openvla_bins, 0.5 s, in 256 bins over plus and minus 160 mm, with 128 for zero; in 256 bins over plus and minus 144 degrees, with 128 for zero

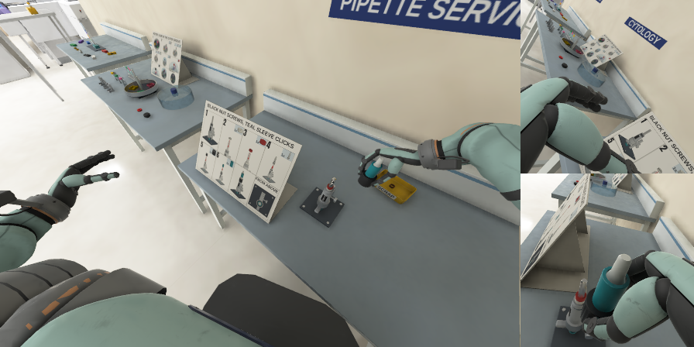R 287 9 467, -41 73 55, -43 -69 58, 28, tips 12 18 105, 18 58 105, 3 59 105. L -352 -21 413, 77 -45 46, 64 52 -56, 81, tips 13 10 103, 18 -89 104, 3 -89 105. Base. Camera 623, -3 -64 -77

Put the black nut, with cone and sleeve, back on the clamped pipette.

86 107 138 127 117 114 41 128 128 128 128 128 128 128 128 128 128 128 128 128 128 128 255 128 128 128 128 128 128 128 128 128 128 128 128
